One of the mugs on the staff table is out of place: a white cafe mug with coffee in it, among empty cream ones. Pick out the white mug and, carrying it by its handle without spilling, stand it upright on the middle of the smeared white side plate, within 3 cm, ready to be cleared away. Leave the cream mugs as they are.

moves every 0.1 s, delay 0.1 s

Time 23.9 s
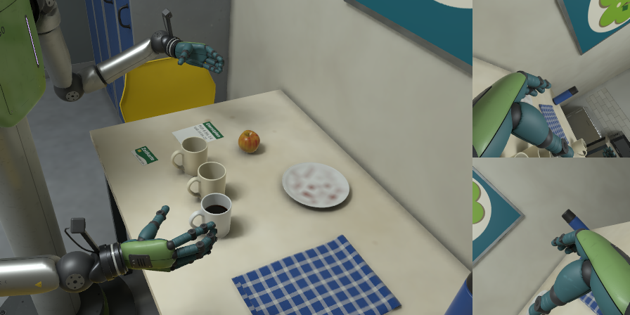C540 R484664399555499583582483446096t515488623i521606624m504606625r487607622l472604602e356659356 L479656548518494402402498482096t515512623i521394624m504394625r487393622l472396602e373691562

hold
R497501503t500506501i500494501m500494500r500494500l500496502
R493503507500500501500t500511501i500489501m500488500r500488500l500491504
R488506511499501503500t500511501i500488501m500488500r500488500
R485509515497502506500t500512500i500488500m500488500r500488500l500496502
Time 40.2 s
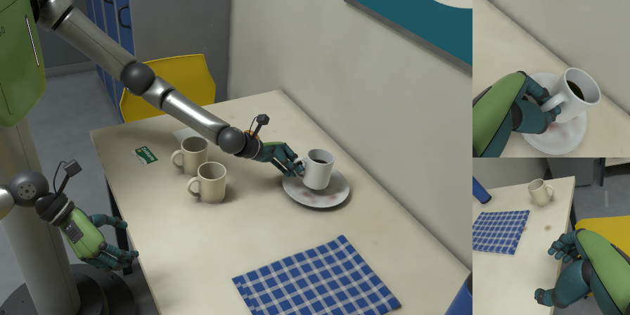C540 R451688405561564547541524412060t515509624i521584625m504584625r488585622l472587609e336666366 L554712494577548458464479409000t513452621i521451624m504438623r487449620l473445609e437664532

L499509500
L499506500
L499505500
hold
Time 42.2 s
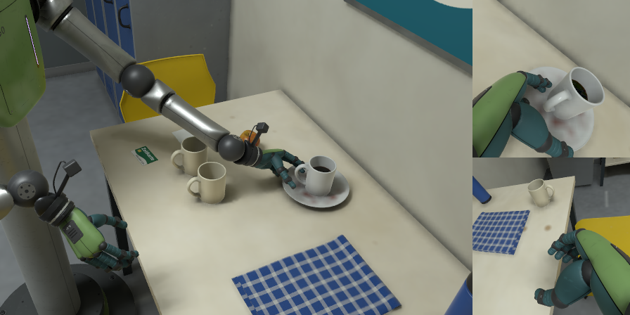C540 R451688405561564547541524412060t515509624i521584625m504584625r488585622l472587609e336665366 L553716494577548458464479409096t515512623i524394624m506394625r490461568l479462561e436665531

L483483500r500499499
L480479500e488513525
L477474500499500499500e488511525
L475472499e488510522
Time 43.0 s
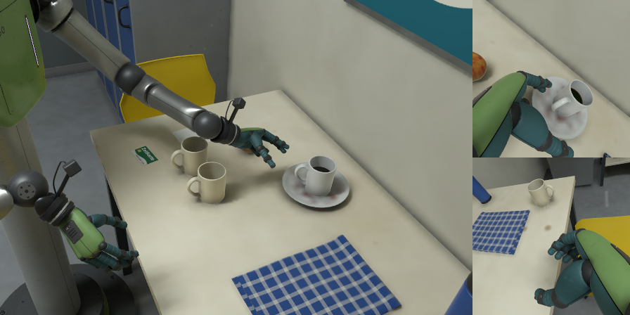C540 R451688405561564547541524412060t515509624i521584625m504584625r488585622l472587609e336665366 L535697494577548458464479409096t515512623i524394624m506394625r490460566l479461560e427674548

L495493500
hold
L500500500
hold
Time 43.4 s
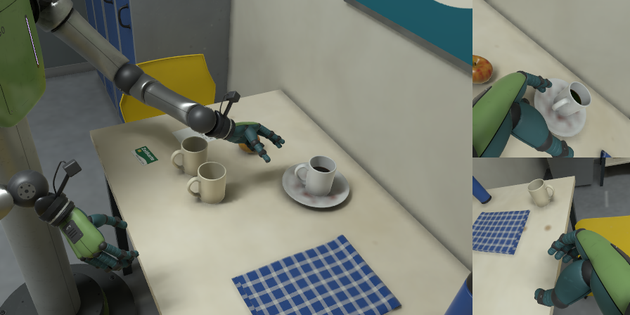C540 R451688405561564547541524412060t515509624i521584625m504584625r488585622l472587609e336665366 L533694494577548458464479409096t515512623i524394624m506394625r490460566l479461560e426674548

hold
hold
hold
hold
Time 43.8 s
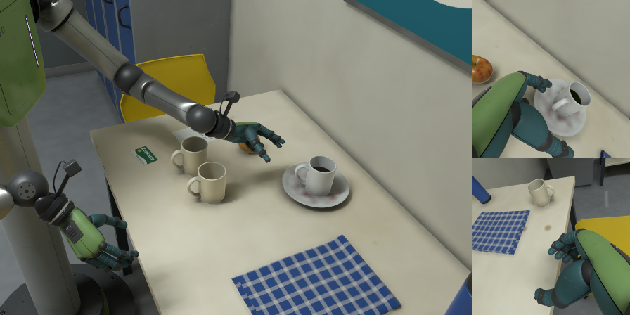C540 R451688405561564547541524412060t515509624i521584625m504584625r488585622l472587609e336666366 L533694494577548458464479409096t515512623i524394624m506394625r490460566l479461560e426674548

hold
hold
hold
hold
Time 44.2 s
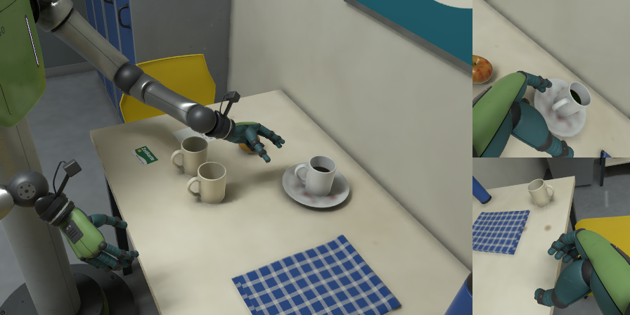C540 R451688405561564547541524412060t515509624i521584625m504584625r488585622l472587609e336666366 L533694494577548458464479409096t515512623i524394624m506394625r490460566l479461560e426674548

hold
hold
hold
hold
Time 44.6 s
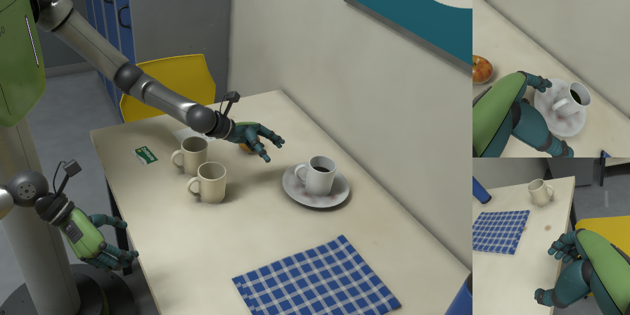C540 R451688405561564547541524412060t515509624i521584625m504584625r488585622l472587609e336666366 L533694494577548458464479409096t515512623i524394624m506394625r490460566l479461560e426674548

hold
hold
hold
hold
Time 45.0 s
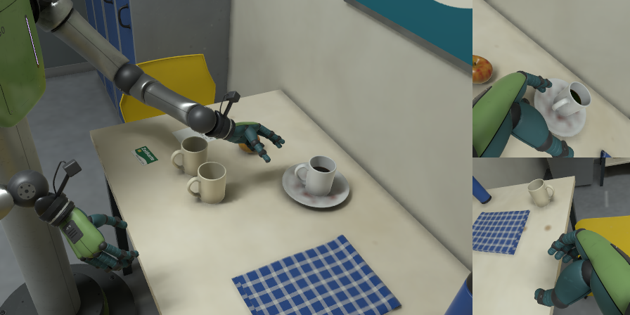C540 R451688405561564547541524412060t515509624i521584625m504584625r488585622l472587609e336666366 L533694494577548458464479409096t515512623i524394624m506394625r490460566l479461560e426674548

done
